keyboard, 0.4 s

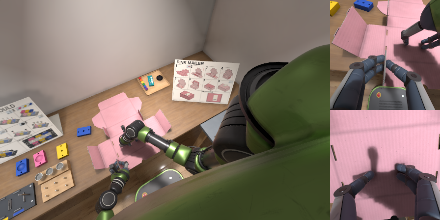R -218 893 278, -4 98 18, 86 -6 51, 49, tips 0 -33 145, 12 33 147, -12 33 147. L -260 848 134, -37 70 62, 86 0 51, 0, tips 0 8 145, 12 -8 146, -12 -8 146. Base. Camera 914, 0 87 50, 100 0 0

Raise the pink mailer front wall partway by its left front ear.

R> z3 thumb 0 -1 1 L> a11 r6 w17 k14 l8 index 0 0 -1
